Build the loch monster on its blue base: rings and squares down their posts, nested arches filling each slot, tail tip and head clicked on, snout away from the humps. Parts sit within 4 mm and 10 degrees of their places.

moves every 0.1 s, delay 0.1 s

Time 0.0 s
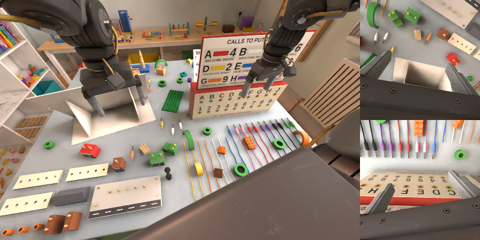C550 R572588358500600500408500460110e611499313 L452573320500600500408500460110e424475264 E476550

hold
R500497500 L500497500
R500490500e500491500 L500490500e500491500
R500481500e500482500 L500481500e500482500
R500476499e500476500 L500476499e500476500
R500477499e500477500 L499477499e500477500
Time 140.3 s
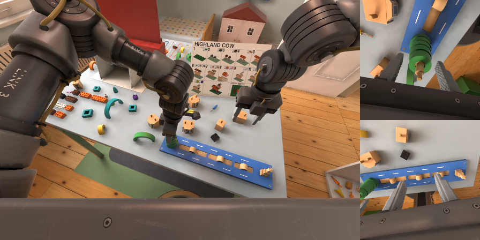C555 R552599317500600500597500475058e609508305 L485627318489599501483499401065e442526325 E500555

L468467512500486499500
L451480518500478499500e445483495
L443495522500474498500
L439504523500473498500
L440507523500473499500
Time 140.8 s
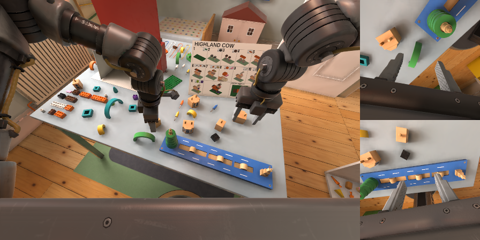C555 R552599317500600500597500475058e609508305 L465616326492600498515500401065e420517323 E500555

L439507523500473499500
L440507523501473499500
L439507523501473499500e450508482
L440507523501473499500
L440506523501473499500
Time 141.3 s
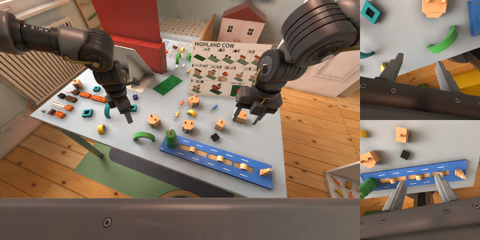C555 R552599317500600500597500475058e609508305 L434620338496600496559499419065e391522316 E500555

L439506523501473500500
L439506524502473500500
L440507524502474500500
L440507524502473500500e480509487
L440507524502473500500e486509491
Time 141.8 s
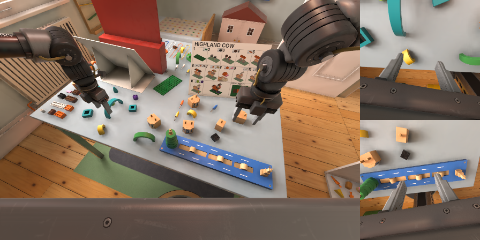C555 R552599317500600500597500475058e609508305 L403623350499600496590499456065e373528307 E500555

L441506524502474500500e490510494
L439506524502473500500e494512498
L442510524502474501500e499518503
L444519523502474501500e505528509
L457528517501480501500
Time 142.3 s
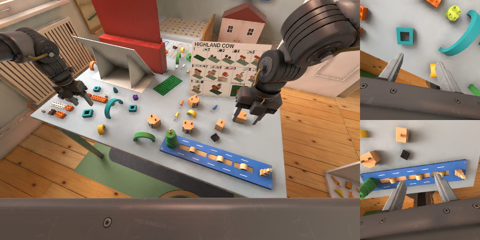C555 R552599317500600500597500475058e609508305 L372628362501600499600499501065e368534305 E500555

L476533510501490501500
L493527505
L499515502
hold
hold
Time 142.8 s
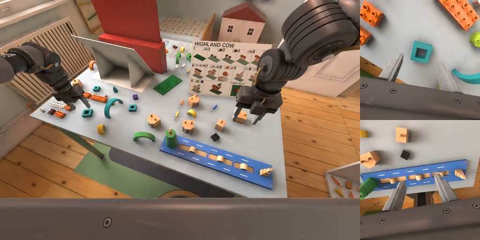C555 R552599317500600500597500475058e609508305 L363639365500600499599500515065e372546309 E500555

hold
L502514500
L503528500501500500500
L503535500
L501530501
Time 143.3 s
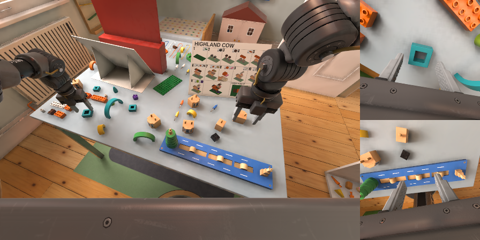C555 R552599317500600500597500475058e609508305 L363645365500600500599500515065e372549309 E500555

L501519500
hold
L500500500
hold
hold
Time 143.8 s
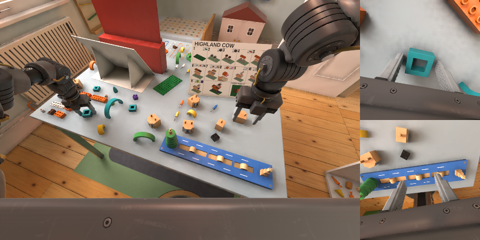C555 R552599317500600500597500475058e609508305 L364653365500600501599500515065e374555310 E500555

L500500500500500500460
L500500500500500500460
L500500500500500500460
L500500500500500500460
L500500500500500500490
L500500500500500500490
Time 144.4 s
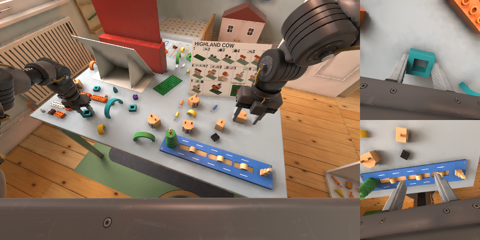C555 R552599317500600500597500475058e609508305 L364653365500600501599500515045e374555310 E500555

L500490500500500500490
L500472500
L501453500
L501439499
L500439499
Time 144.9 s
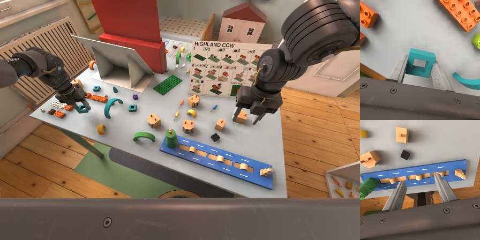C555 R552599317500600500597500475058e609508305 L364643365500600501599500515045e372548308 E500555

L500448499
L500466499
L500484500
L500496500
hold
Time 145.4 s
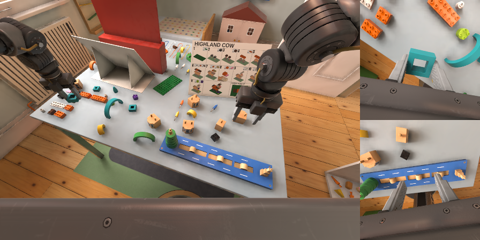C555 R552599317500600500597500475058e609508305 L364621365500600501599500515045e370535306 E500555

hold
B499500499
B492500495
B478500488
B463501479
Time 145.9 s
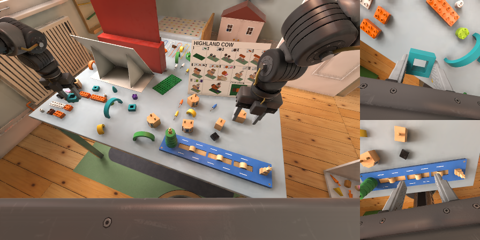C555 R552599316500600499597500475058e609508305 L364622365500600500599500515045e370535305 E500555

L501496496 B451501472
R502497494501501500500 B444502470
B442502470
R500500500 L500501501 B447501471
B457501478
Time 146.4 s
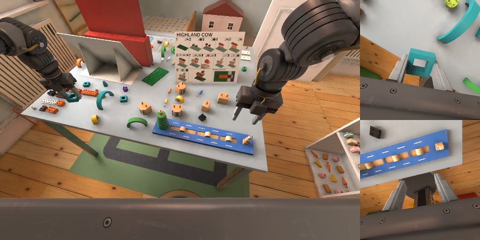C555 R552599317500600500596500474058e608508306 L364621366500600501599500515045e370535307 E500555

B469501483
R499501503 L499502501 B485500491
B496500494
B501500484
L501502503 B501500468
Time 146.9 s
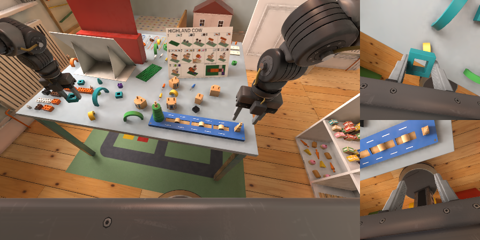C555 R552599317500600500596500474058e608508306 L364622365500600501599500515045e369535305 E500555

R502500499 B500500454
R504500498 L504496500 B500500443
R503500498 B500500434
R501500500 L501500501 B500500428
B500500425
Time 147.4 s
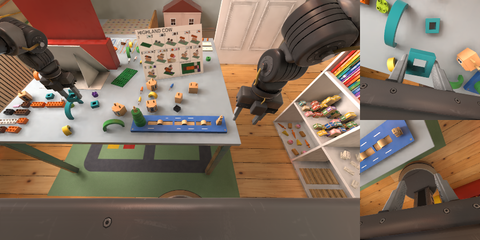C555 R552599317500600500596500474058e609508305 L364621366500600501599500515045e370535307 E500555

B500500424
B500500428
B500500434
B500500443
B500500455
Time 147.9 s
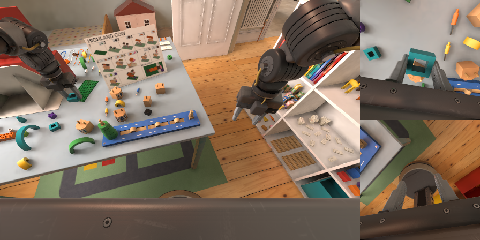C555 R552599317500600500596500474058e609508305 L364621366500600500599500515045e370535306 E500555

L498501499 B500500469
B500500483
R498500500 L498500498
hold
L498500499
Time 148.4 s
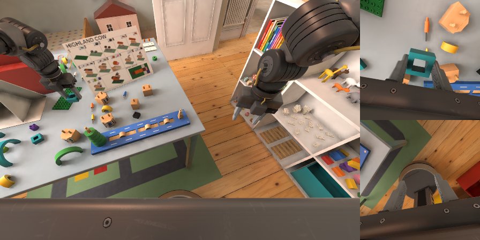C555 R552599317500600500596500474058e609508305 L364621365500600500599500515045e370535306 E500555

L500500500
hold
hold
hold
hold
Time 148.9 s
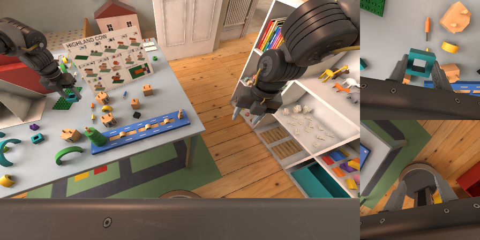C555 R552599317500600500596500474058e609508305 L364622365500600501599500515045e370535306 E500555

L517500499500505500500
L536500498500510500500
L553499497500515500500
L561499496500518500500
L565500495500519500500
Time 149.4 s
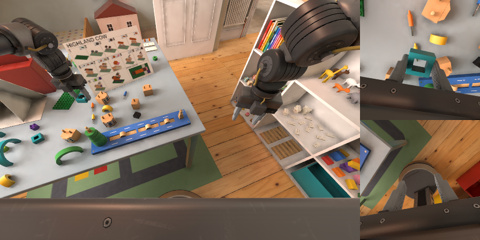C555 R552599317500600500596500474058e609508305 L379622364500600501600500499045e370534306 E500555

L564501495500519499500
L565501496500519499500
L565501496500519499500e527494517
L566500496500519500500
L565500495500519500500
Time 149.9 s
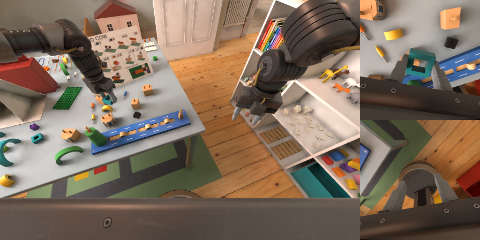C555 R552599317500600500596500474058e609508305 L412622362500600501594500466045e380532312 E500555

L565500495500519500500
L564501495500519499500
L564500496500519499500
L565500496500519499500
L566500496500519500500
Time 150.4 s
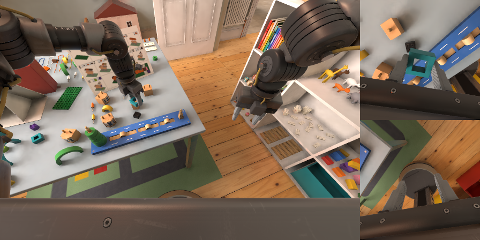C555 R552599317500600500596500474058e609508305 L445622360501600501577500436045e399531322 E500555

L565501495500519500500
L565500496500519500500e555498508
L565500496501519499500e558498505
L564501496501520499500
L561504495501519500500
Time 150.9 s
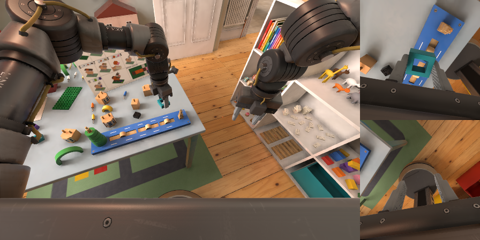C555 R552599317500600500596500474058e609508305 L475623358501600501554500416045e427530327 E500555

L548511496500514500500
L531516498500508500500
L514512500500504499500
L504505500
hold
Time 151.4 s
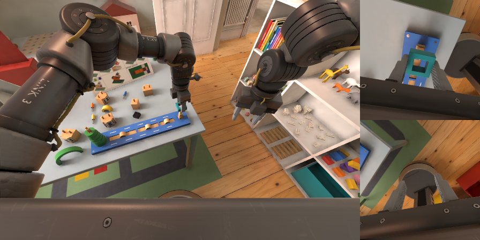C555 R552599317500600500596500474058e608508305 L496628357501600500535500406045e447535326 E500555

hold
hold
hold
hold
hold
L499499499
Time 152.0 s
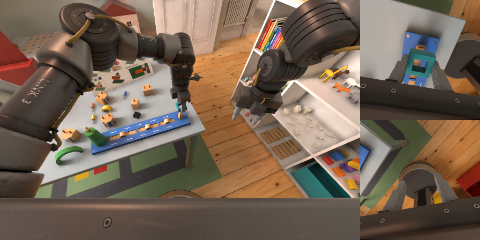C555 R552599317500600500596500474058e609508305 L496628357502600501535500406045e447535326 E500555

hold
hold
hold
L500514500
L500528499
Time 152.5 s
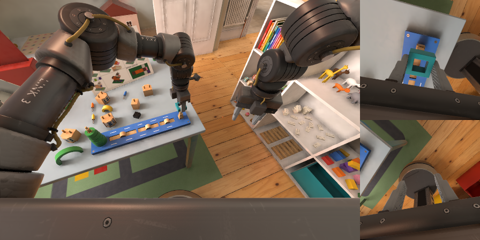C555 R552599317500600500596500474058e609508305 L496628357502600501535500406045e446535326 E500555

L500536499
L500534501501499500500
L500528500
L500520500
L500515499
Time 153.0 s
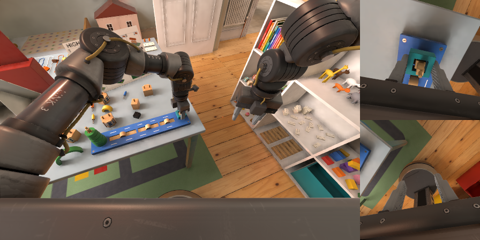C555 R552599317500600500596500474058e609508305 L496644357502600501536500407045e448545327 E500555

L500514500
hold
L500503500
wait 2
L500500499500500500514
hold
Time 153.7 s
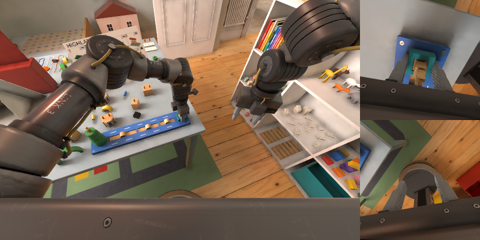C555 R552599317500600500596500474058e609508305 L496648357502600501536501407045e449549327 E500555

L499500500
hold
hold
hold
L500490500
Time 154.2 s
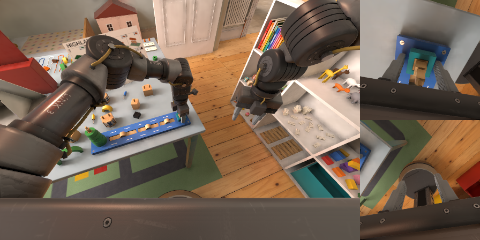C555 R552599317500600500596500474058e609508305 L496648357502600501536501407059e449549327 E500555

L500473500
L494458499500499500500
L483450497500496500500
L466457494500490500500
L448475491499484500500
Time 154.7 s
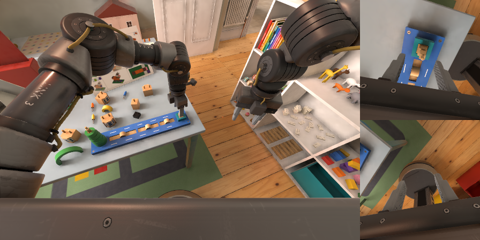C555 R552599317500600500596500474058e608508305 L492631356502600502539501408059e443539327 E500555

L436492489499480500500
L434499489499479500500e435495495
L434500489499479500500
L434500488499479501500
L434500488499479500500
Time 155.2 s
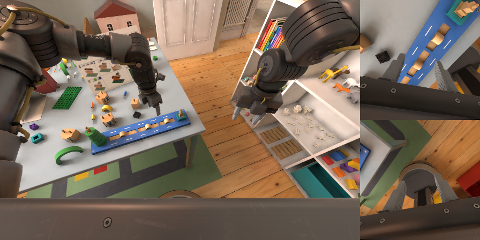C555 R552598317500600500596500474058e609508305 L460627350501600502568500427059e412533326 E500555

L433500489500479500500
L433500489500479500500
L435500488499480501500e450499474
L435500489499480501500e452499471
L435499489499480500500e454501468
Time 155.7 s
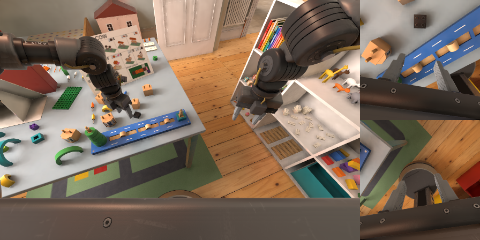C555 R552599317500600500596500474058e609508305 L427627345500600501590500456059e383534314 E500555

L435500489500479500500e454503464
L434500488500479500500e459502463
L435500488500480500500e462504462
L435500489499480500500
L435500489499479501500
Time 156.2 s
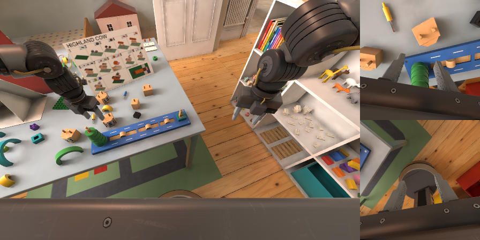C555 R552599317500600500596500474058e609508305 L393628339501600501600499492059e360535296 E500555

L435500489500479501500
L434500489500480501500
L435500488500480500500
L436500489500480500500e487503476
L434500489500479501500
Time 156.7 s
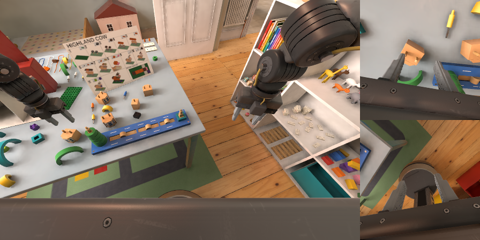C555 R552599317500600500596500474058e609508305 L360628333501600500596499528059e347539279 E500555

L434499489500479501500
L434500488500479501500
L437505489500480500500
L438513490499480500500
L453522493500484501500
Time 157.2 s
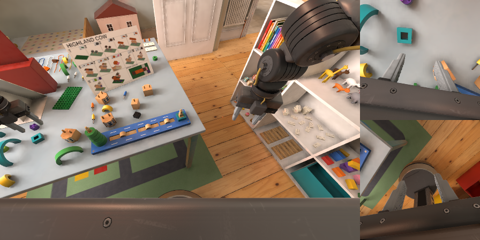C555 R552599317500600500596500474058e609508305 L327629327501600500580499561059e343541271 E500555

L473530497
L490526499500498501500
L497514501
L500503501
hold
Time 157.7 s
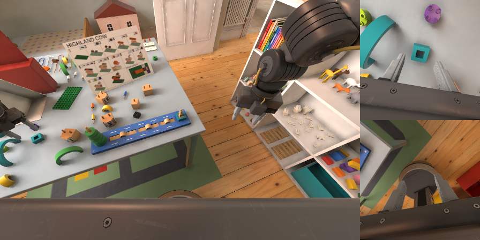C555 R552599317500600500596500474058e609508305 L316639325501600500572500569059e345547276 E500555

hold
hold
hold
L501515499
L502529498500501501500
L502535498
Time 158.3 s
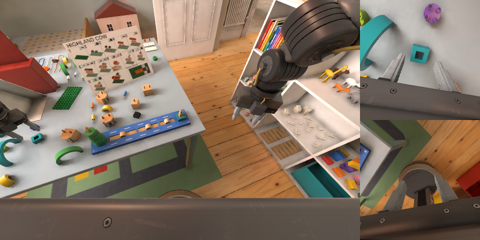C555 R552599317500600500596500474058e609508305 L316643325500600500573500569059e345548276 E500555

L501531500500501500500
L500519500
hold
hold
hold
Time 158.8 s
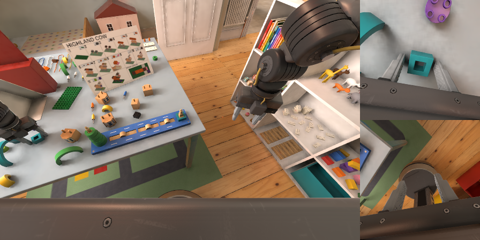C555 R552599317500600500596500474058e609508305 L317653325500600500573500568059e347555278 E500555

hold
L500500500500500500460
L500500500500500500460
L500500500500500500460
L500500500500500500460
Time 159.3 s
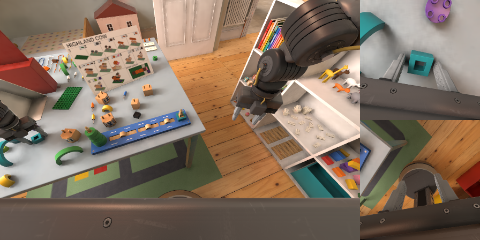C555 R552599317500600500596500474058e609508305 L317653325500600500573500568050e347555278 E500555

L500500500500500500460
L500500500500500500490
L500490500500500500490
L500473500500500500490
L502455500
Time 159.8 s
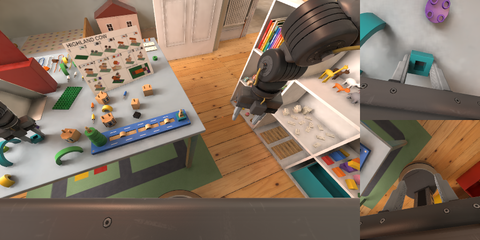C555 R552599317500600500596500474058e609508305 L317651325500600500573500568039e347554278 E500555

L506443500
L520446503500504500500
L540460507499512500500
L555478509499519500500
L564490511499522500500
